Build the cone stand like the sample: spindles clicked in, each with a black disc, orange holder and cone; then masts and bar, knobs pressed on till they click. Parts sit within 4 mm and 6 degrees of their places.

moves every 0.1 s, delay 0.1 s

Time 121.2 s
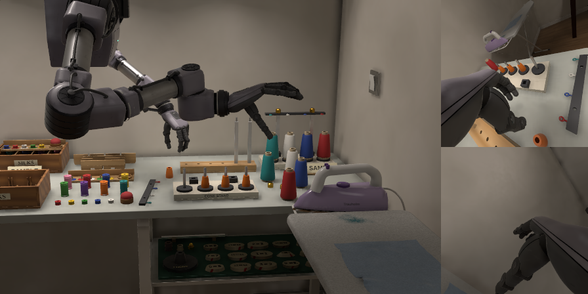C515 R539571586582557490558419510096t515488623i526605624m505606625r484606622l460602603e422558534 L456644773500600501422500563045t515484624i523423625m505423625r489460566l473462559e380540794

L488533516
L494530508
L498522502
L499514500
L500506500
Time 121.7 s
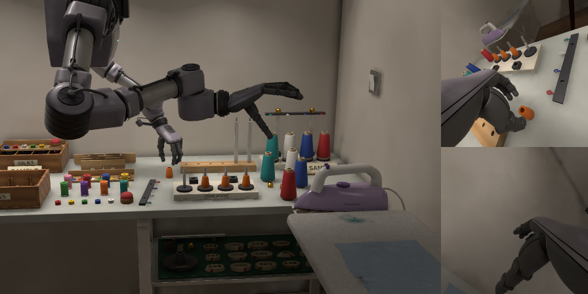C515 R539571586582557489558419510096t515488623i526605624m505606625r484606622l460602603e422558534 L451659779500600500422500563046t515484624i523423625m505423625r489460566l473462559e376556784

hold
hold
L500500500
hold
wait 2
L500507500500500499500t500497500i500504500m500503500
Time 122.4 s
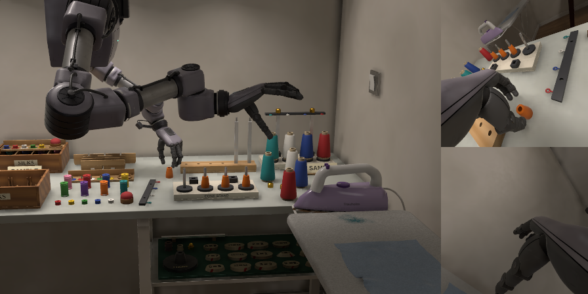C515 R539571586582557489558419510096t515488623i526605624m505606625r484606622l460602603e422558534 L451660779500600500422500563046t515484624i523423625m505423625r489460566l473462559e376556783

L500513500t500495500i500505500m500505500
L500517499i500505500m500505500
L500516500t500496500i500505500m500505500
L499512499t500497500i500505500m500505500
L499507500t500497500i500505500m500505500
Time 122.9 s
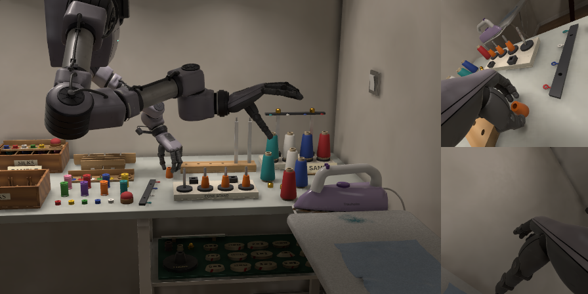C515 R539571586582557489558419510096t515488623i526605624m505606625r484606622l460602603e422558534 L451667779501600500422501563034t515479624i523429625m505429625r489460566l473462559e377565777

Lt500496500i500505500m500505500
Lt500496500i500505500m500505500
Lt500496500i500505500m500505500
Lt500496500i500505500m500505500
Lt500496500i499505500m500505500
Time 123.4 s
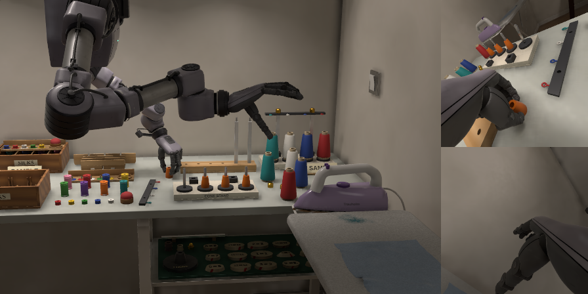C515 R539571586582557489558419510096t515488623i526605624m505606625r484606622l460602603e422558534 L451668779501600500422500563023t515474624i522436625m505436625r489460566l473462559e377565777

Lt500499500i500501500m500501500
Lt500494499i500503499m500502499r500500499
L500500499t501488497i500505498m500504498r500500497l500500497
L501497497t501484496i499507498m500506497
L502493494r500500497
L504488489t501485496i499508498m500508497r500500497l500500498
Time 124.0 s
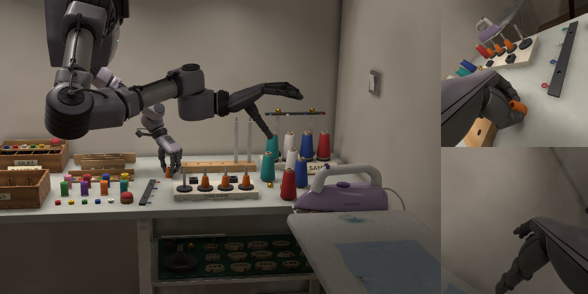C515 R539571586582557489558419510096t515488623i526605624m505606625r484606622l460602603e422558534 L451668779501600500422500563019t515472624i522439625m505438626r489460564l473462557e377565777

L507484481l500500498
L509481473r500500497l500500498
L511478466r500499497l500499498
L513476461
L515475458499501500500r500499497l500499498
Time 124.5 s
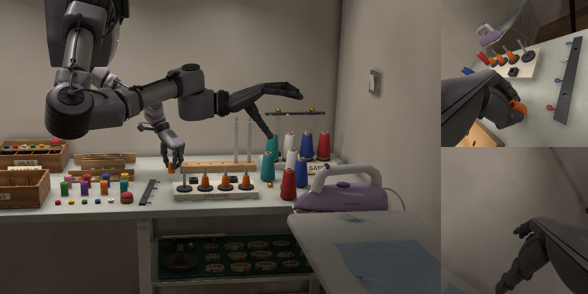C515 R539571586582557489558419510096t515488623i526605624m505606625r484606622l460602603e422558534 L455658767501600500422500563018t515472624i522439626m505438625r489459559l473462554e372563776

L515474457
L515475458500500500500
L515477458t502485496r500499499l500499498
L515477457
L515478458
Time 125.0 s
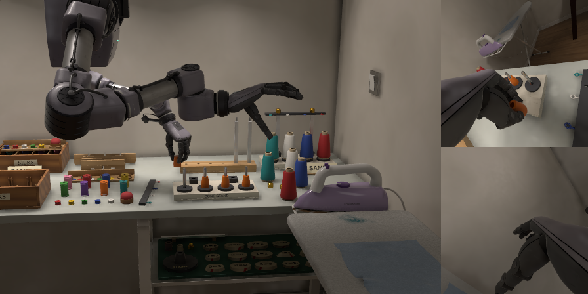C515 R539571586582557489557419510096t515488623i526605624m505606625r484606622l460602603e422559534 L462645745500600500423500563018t515472624i522439626m505438625r488458556l472461552e368573762

L513480461
L512485466
L510490472
L506498483
L502504493
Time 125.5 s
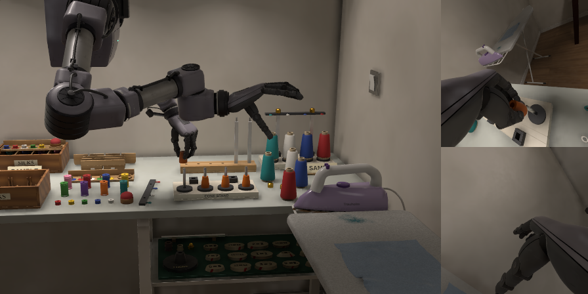C515 R539571586582557489557419510096t515488623i526605624m505606625r484606622l460602603e422559534 L469636724501600500422501563018t515472624i522439626m505438625r488458556l472460551e372589729

L501505498
hold
L500500500
hold
hold
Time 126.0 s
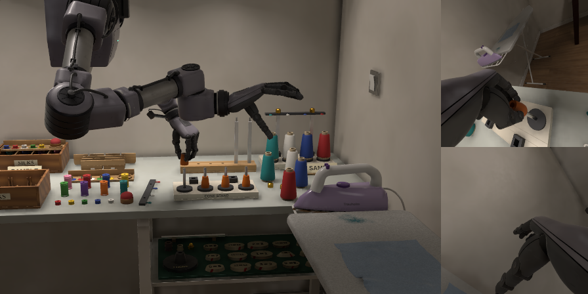C515 R539571586582557489557419510096t515488623i526605624m505606625r484606622l460602603e422558534 L470637723500600500423500563018t515472624i522439626m505438625r488458556l472460551e373589727

hold
L500504501
L500508501
L500510501
L500511500
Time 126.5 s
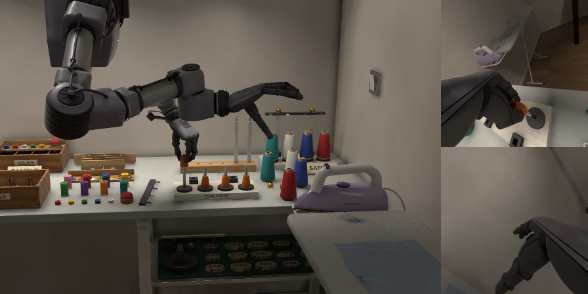C515 R539571586582557489558419510096t515488623i526605624m505606625r484606622l460602603e422558534 L469640723500600500423500563018t515472624i522439626m505438625r488458556l472460551e373589727

L500515500
L499520500
L500526500
L500529500
L500526500
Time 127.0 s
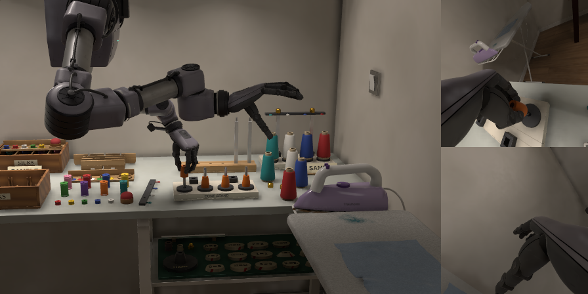C515 R539571586582557489557419510096t515488623i526605624m505606625r484606622l460602603e422558534 L469652723500600500423500563018t515472624i522439626m505438625r488458556l472460551e375590725

L500521500
L500515500
L500510500
hold
hold
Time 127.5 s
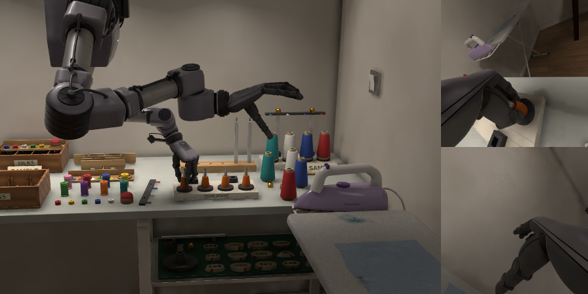C515 R539571586582557489557419510096t515488623i526605624m505606625r484606622l460602603e422558534 L470659723501600500423501563018t515472624i522439626m505438625r488458556l472460551e376591724

L499501500
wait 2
L499500500t500492499i500504499m500504499
Lt501500500i500501500m500501500
L500499500t500501500i500499500m500499500
L500497500
L500491500t500500499i500499500m500499500
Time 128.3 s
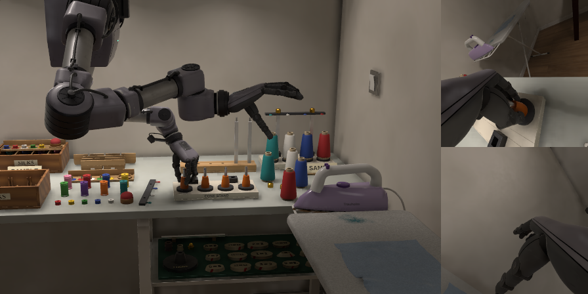C515 R539571586582557489558419510096t515488623i526605624m505606625r484606622l460602603e422558534 L469658723500600500423500563022t515474625i522438626m505437626r488458556l472460551e376591724

L500484501t500501500i500499500m500499500
L501474501t500505500i501494500m500494500
L504467503500499500500t500508500i501488499m500490499r500502505l500501504
L516467510500497500500t500509500i501487499m500488499r500503506l501503505
L529471517500495500500t500510500i501488500m500489500r500502508l501502506
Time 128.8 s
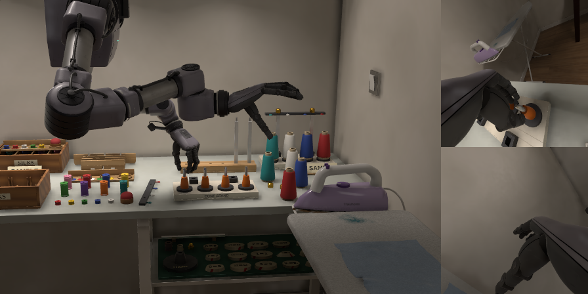C515 R539571586582557489558419510096t515488623i526605624m505606625r484606622l460602603e422558534 L472645725500600500421500562038t515481624i523427625m505428625r489460560l473461554e376590728

L538479522500493500500t500510500i501490500m500490500l500501505
L541487525499492500500t500511500i501490500m500489500r500500504l500500504
L542493526500492500500t500510500i501491500m500490500
L543496527500492500500t500506500
L543499526500491500500t500502500
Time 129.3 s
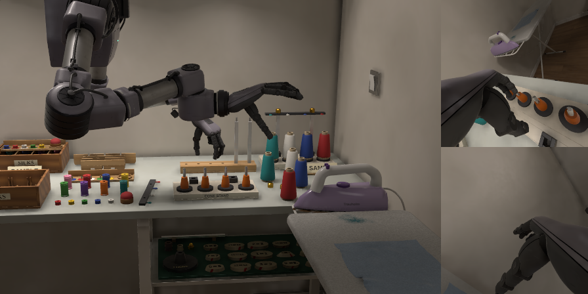C515 R539571586582557489557419510096t515488623i526605624m505606625r484606622l460602603e422558534 L492638737500600500414500551066t515494625i524413626m505413625r489460566l473462559e391593738

L543499527501491500500
L543499526501492499500
L543500526500492499500
L544500527500491500500
L543500526501491500500
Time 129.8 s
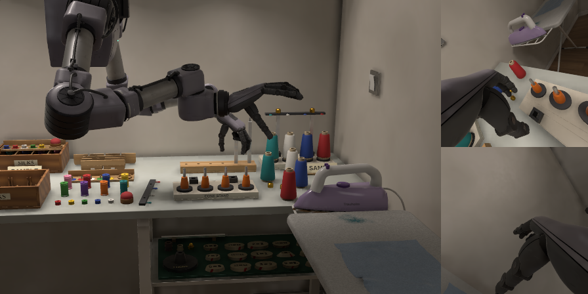C515 R539571586582557489557419510096t515488623i526605624m505606625r484606622l460602603e422559534 L516638751500600499407500537068t515495625i524412626m505412625r489460566l473462559e413593743

L543500526501492500500
L542501525501492499500
L541502525501492499500
L538503523501493500500
L532504519501494500500
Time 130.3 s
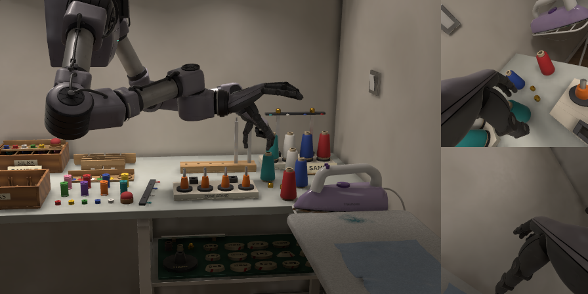C515 R539571586582557489557419510096t515488623i526605624m505606625r484606622l460602603e422559534 L540638766500600499402500521068t515495625i524412626m505412625r489460566l473462559e442586745

L525506514501495499500
L514509508501497499500
L506509504
hold
L500502500500500500500
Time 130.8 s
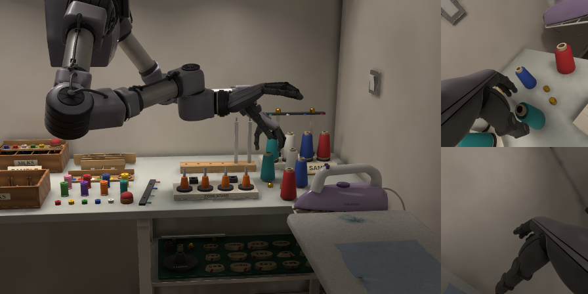C515 R539571586582557489557419510096t515488623i526605624m505606625r484606622l460602603e422559534 L548642771500600500401500516068t515495625i524412626m505412625r489460566l473462559e451581745

hold
hold
hold
L500505500500499500500t500497500i500503500m500504500
L501510500t500496500i500504500m500505500
L501515500t500496500m500505500
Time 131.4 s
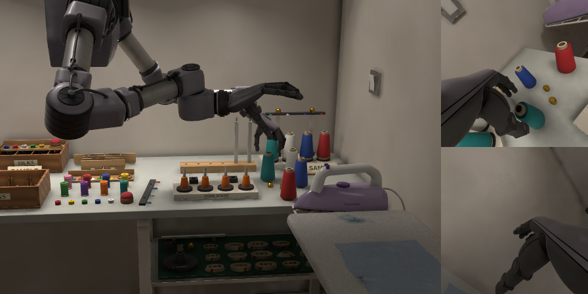C515 R539571586582557489558419510096t515488623i526605624m505606625r484606622l460602603e422558534 L548643771500600500401500515066t515494625i524413626m505413625r489460566l473462559e451581744

L501517500t500496500i500504500m500505500
L500518500t500496500i500504500m500505500
L500516500t500496500i500504500m500505500
L500511500t500496500i500505500m500505500
L500505500t500496500i500505500m500505500
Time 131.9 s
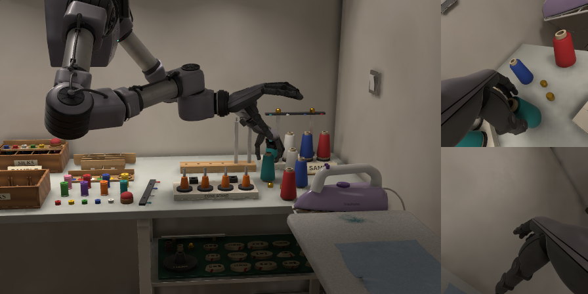C515 R539571586582557489557419510096t515488623i526605624m505606625r484606622l460602603e422558534 L548652771500600500401500515052t515488625i523420626m505422625r489460566l473462559e455579743

L500502500t500496500i500505500m500505500
L500501500t499496500i499506500m500505500
Lt499496500i499506500m500505500
Lt500496500i499506500m500505500
Lt500500499i499506500m500501500
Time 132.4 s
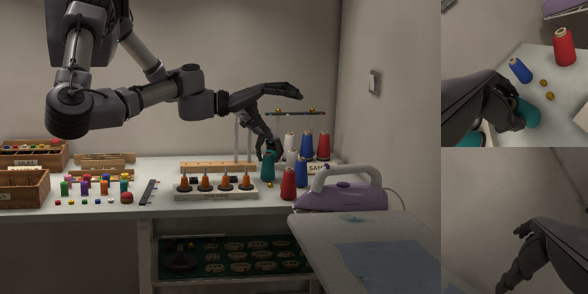C515 R539571586582557489558419510096t515488623i526605624m505606625r484606622l460602603e422558534 L548653771500600500401500515040t515483625i523428626m505428626r489460566l473462559e456579743

Li499506500
L499496500t500493499i500503499m500504499
L498490500t501484498i500504498m500506498r500500497l500500498
L497481499500501500500t501486499i500502499
L495474496500503500500i500505499r500500497l500500497
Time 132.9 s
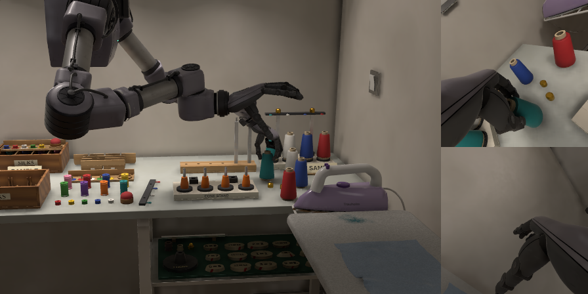C515 R539571586582557489558419510096t515488623i526605624m505606625r484606622l460602603e422558534 L547650771500600500401500516037t515482624i522431625m505430625r489460564l473462558e454580743

L487468491500507500500t501487498i500506499m500507498r500500497
L478464487500511500500t501486497i499508498m500508497r500500497l500500498
L470466482499515500500t501484497i499508498m500509497l500500498
L465471479499517501500t501483497i499509498r500499497l500500498
L462476477499518501500l500500498
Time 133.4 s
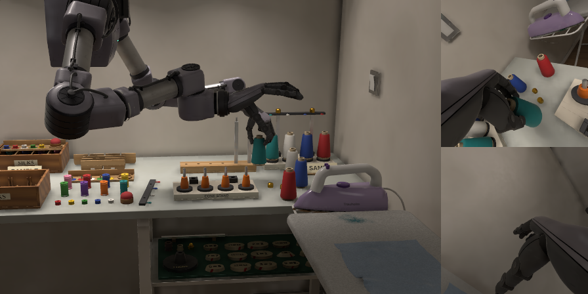C515 R539571586582557490558419510096t515488623i526605624m505606625r484606622l460602603e422558534 L537633764501600500406500534036t515481624i522431625m505430625r489460560l473462555e440586747

L461481476499519500500i499508498r500499497l500499498
L461486476499519500500
L460489476499520501500
L461491476499519501500r500499499l500499498
L462492477499519501500
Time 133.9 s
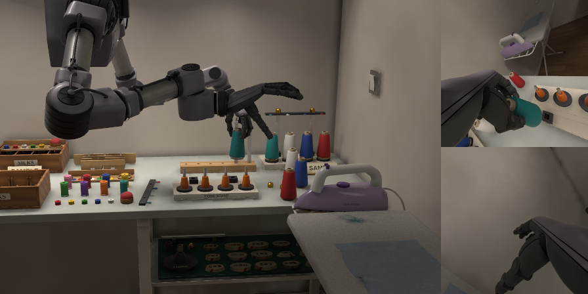C515 R539571586582557490558419510096t515488623i526605624m505606625r484606622l460602603e422558534 L515624751500600501423500564036t514481624i522431625m505430625r488459557l473461553e422589753

L461493476499519501500
L461494476499519500500t502483496r500499499l500499499
L460495475499520500500
L461495476500519501500
L462495477500519501500
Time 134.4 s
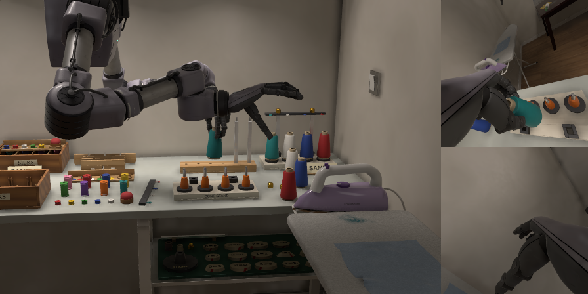C515 R539571586582557490558419510096t515488623i526605624m505606625r484606622l460602603e422558534 L494620738500600501450500586036t514481624i522431625m505430625r488457556l472460551e407588757

L461496476499519501500
L462497477499518501500
L466498479499517500500
L471500482499515500500
L477502486499511501500
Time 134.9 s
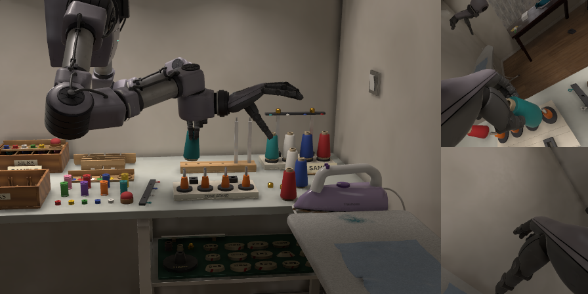C515 R539571586582557489558419510096t515488623i526605624m505606625r484606622l460602603e422558534 L473618726501600500482500598036t514481624i522431625m505430625r488457555l472460551e394588754

L486505491500507501500
L493507495500504501500
L498505498
hold
hold
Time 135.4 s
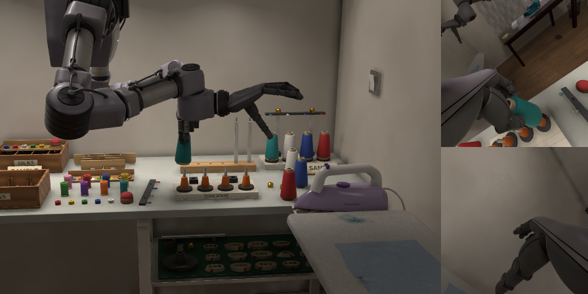C515 R539571586582557489558419510096t515488623i526605624m505606625r484606622l460602603e422558534 L469621723500600500489500599036t514481624i522431625m505430625r488457555l472460551e392590749

hold
hold
L499505500501500496500
L499510500502500494500
L498512499502500496500
L500513500501500498500
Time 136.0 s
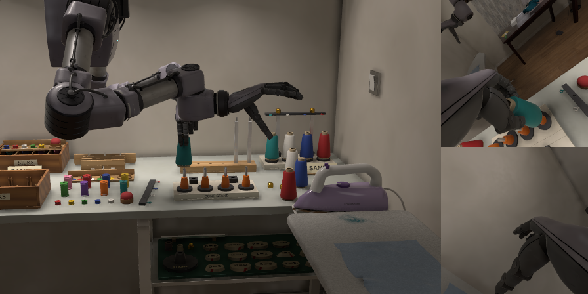C515 R539571586582557489558419510096t515488623i526605624m505606625r484606622l460602603e422558534 L469624723505600502489499599036t514481624i522431625m505430625r488457555l472460551e389590747

L500516500
L499519500
L500524500
L500529500
L500527500
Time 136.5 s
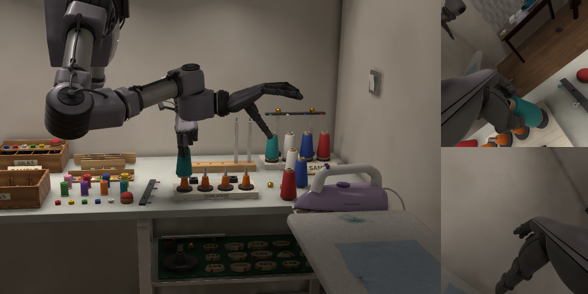C515 R539571586582557489558419510096t515488623i526605624m505606625r484606622l460602603e422558534 L469634723506600502489498599036t514481624i522431625m505430625r488457555l472460551e387592741

L500522500
L500515500
L500509500t503483497m500509497
L500504500
hold
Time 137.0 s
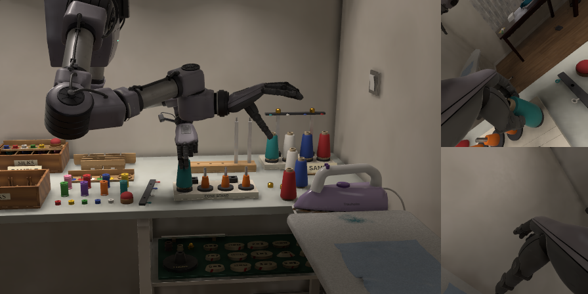C515 R539571586582557489558419510096t515488623i526605624m505606625r484606622l460602603e422558534 L469644723506600502489498599036t515481624i522431625m505430625r488457555l472460551e388593736

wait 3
Lt501491499i500504499m500504499
L500500500t499500500i500501500m500501500
L500499500t500501500i500499500m500499500
L500497500
L500491500t501500500i500499500m500499500
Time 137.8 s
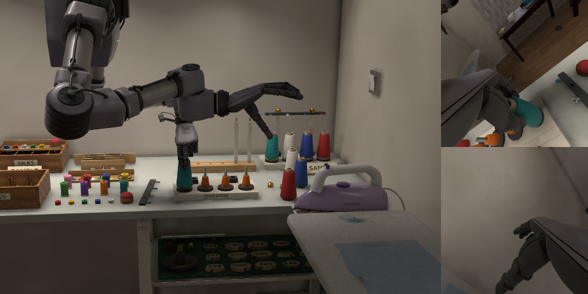C515 R539571586582557489558419510096t515488623i526605624m505606625r484606622l460602603e422558534 L469643723506600502489498599039t515483624i523430625m505429625r488457555l472460551e388593736

L502483501500499500500t500501500i500499500m500499500
L509478505500496500500t500504500i500495500m500495500r500500501
L517478511499492500500t500507500i501489500m500490500r500502505l500501504
L528490518499488500500t500509500i501487500m500488500r500503506l501502506
L537503523499483500500t499510500i501487500m500488500r500503507l501502507
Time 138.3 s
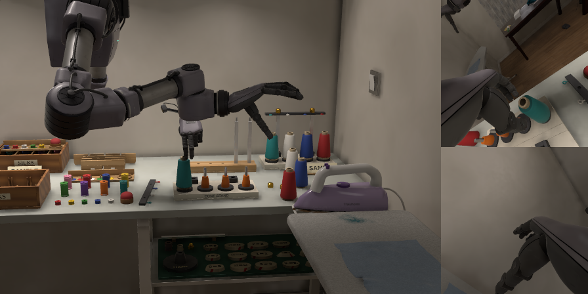C515 R539571586582557489557419510096t515488623i526605624m505606625r484606622l460602603e422558534 L474634727505600502481499598051t516488624i523422625m505422625r488459558l472461552e389592742

L541509524499481501500t499506500r500501506
L542510526499481501500l500500503
L543510527500481500500l500500502
L542510526500481499500
L538510523500482500500t500499500
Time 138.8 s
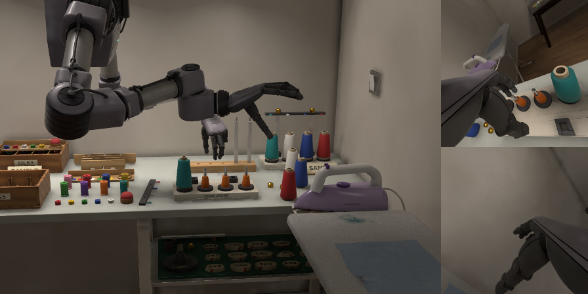C515 R539571586582557489557419510096t515488623i526605624m505606625r484606622l460602603e422559534 L498639741503600502446500584068t515495624i524412625m505412625r489460565l473462559e407592748

L531509519500485500500r500500501
L524509515500489500500
L517507511501492500500
L509504505
L503502501500499499500
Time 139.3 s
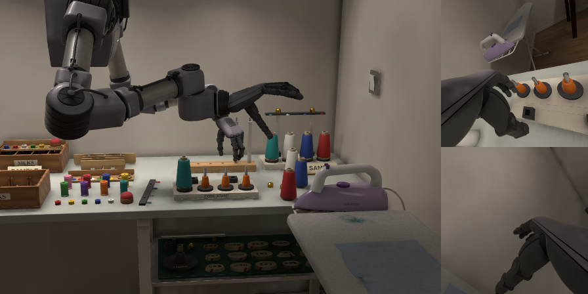C515 R539571586582557489557419510096t515488623i526605624m505606625r484606622l460602603e422559534 L510643748502600502431500573068t515495624i524412625m505412625r489460566l473462559e416592748

L499501500
L499500500
hold
B509503500
B523508500
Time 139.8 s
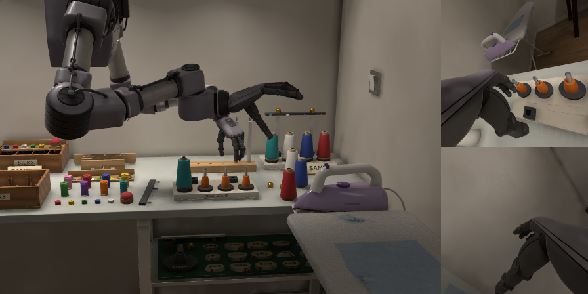C515 R539571586582557489558419510096t515488623i526605624m505606625r484606622l460602603e423558535 L510644748503600502431500573068t515495624i524412625m505412625r489460566l473462559e417592748

B537513500
B543515500
B542514500
B531510500
B516505500
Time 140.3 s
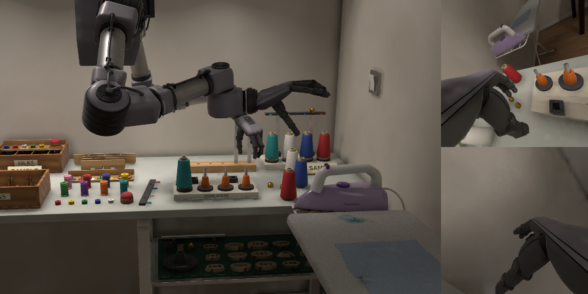C515 R558570595582556489557419510096t515488623i526605624m505606625r484606622l460602603e440558542 L530643757503600502431501573068t515495624i524412625m505412625r489460566l473462559e433592756

hold
hold
hold
hold
hold
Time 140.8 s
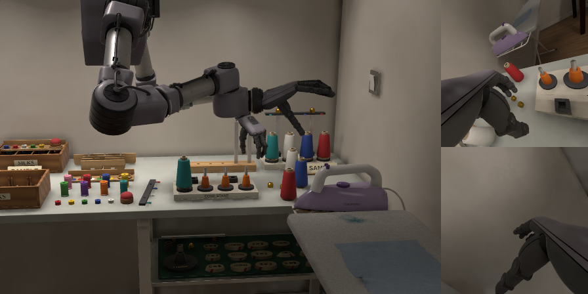C515 R560571595582557489558419510096t515488623i526605624m505606625r484606622l460602603e443558544 L531643758503600502431500573068t515495624i524412625m505412625r489460566l473462559e437592757

L508499505500496500500
L517498511500492500500
L527496516499489500500
L533495520499486500500
L538494523500483500500
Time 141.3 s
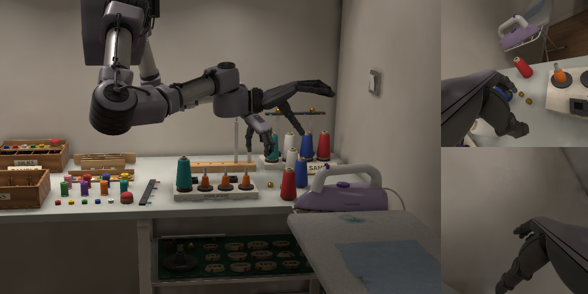C515 R560571595582557489557419510096t515488623i526605624m505606625r484606622l460602603e443558544 L539642763502600501423501563068t515495624i524412625m505412625r489460566l473462559e442591758

L540494524500482500500
L539494524500482500500
L539494524500482501500
L538496523500483500500
L536498521500484500500
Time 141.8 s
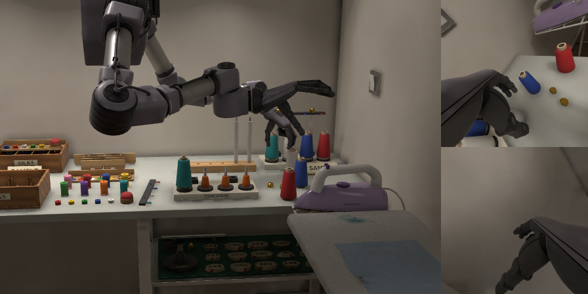C515 R560571595582557489557419510096t515488623i526605624m505606625r484606622l460602603e443559544 L561639775500600500406500535068t515495624i524412625m505412625r489460566l473462559e461586757

L529501518500487500500
L524503515500489500500
L514506509501493500500
L506507503
L501506501
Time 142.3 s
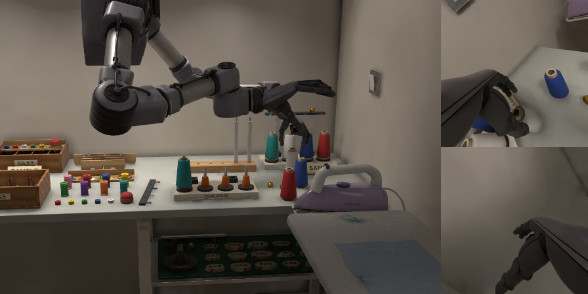C515 R560571595582557489557419510096t515488623i526605624m505606625r484606622l460602603e443559544 L573641783500600500401500516068t515495624i524412625m505412625r489460566l473462559e478577755

hold
hold
hold
hold
L500493500500498500500
L500487500500496500500
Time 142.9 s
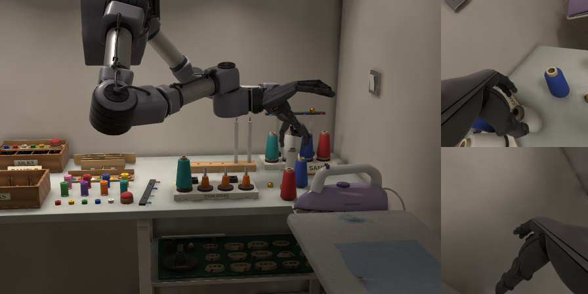C515 R560571595582557489558419510096t515488623i526605624m505606625r484606622l460602603e443558544 L573642783500600500401500516068t515495624i524412625m505412625r489460566l473462559e478577755

L500483502500494500500
L501484504499491500500
L501491506500488500500
L501502507500487500500
L501512505500489500500
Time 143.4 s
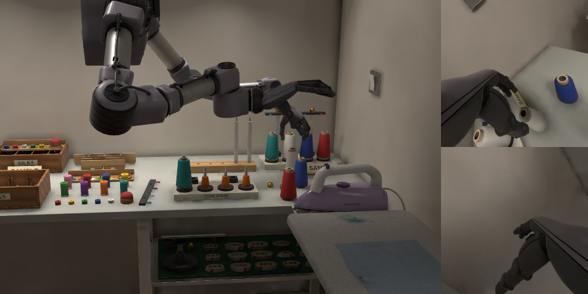C515 R560571595582557489558419510096t515488623i526605624m505606625r484606622l460602603e443558544 L573636785500600500400500497068t515495624i524412625m505412625r489460566l473462559e476579754

L501516503500492500500
L500514501500496500500
L500511500
hold
hold
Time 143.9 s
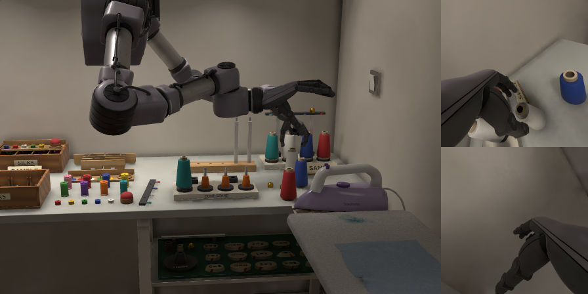C515 R560571595582557489557419510096t515488623i526605624m505606625r484606622l460602603e443558544 L574642786500600500401500490068t515495624i524412625m505412625r489460566l473462559e477579752

L499500500
hold
hold
hold
L500505501t500498500i500502500m500502500
L500510501500499500500t500495500i500505500m500505500
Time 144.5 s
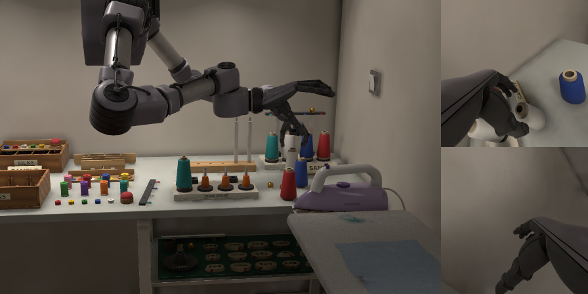C515 R560571595582557489558419510096t515488623i526605624m505606625r484606622l460602603e443558544 L574642786500600500400500490068t515495624i524412625m505412625r489460566l473462559e477579752

L500515500
L500518500t500495500i500505500m500505500
L500517500t500496500i500505500m500505500
L500515500t500496500i500505500m500505500
L500511500t500496500i500505500m500505500
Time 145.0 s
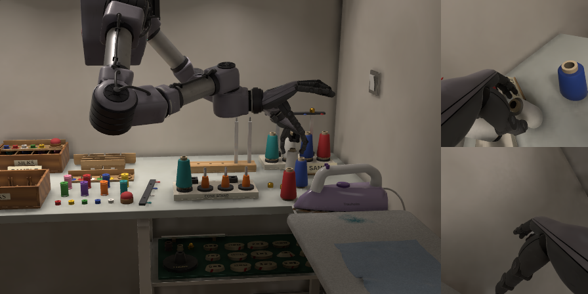C515 R560571595582557489557419510096t515488623i526605624m505606625r484606622l460602603e443558544 L573650786500600500401500489055t515489624i524418625m505419625r489460566l473462559e480577752

L501506500t500496500i500505500m500505500
Lt500496500i500505500m500505500
Lt500496500i500505500m500505500
Lt500496500i500505500m500505500
Lt500496500i500505500m500505500
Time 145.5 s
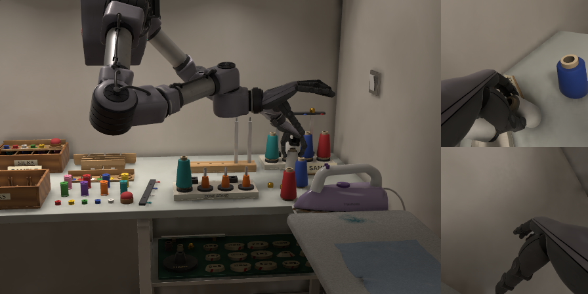C515 R560571595582557489557419510096t515488623i526605624m505606625r484606622l460602603e443558544 L574653786500600500401500489042t515483624i523426625m505426625r489460566l473462559e482575751

Lt500501500i500502500m500501500
Lt500493499i500502499m500502499r500500499
L498497499500501500500t501486498i500505499m500505498r500500497l500500497
L495493497t501481496i499507498m500507497
L490488493500502500500i499508498m500508497r500500497
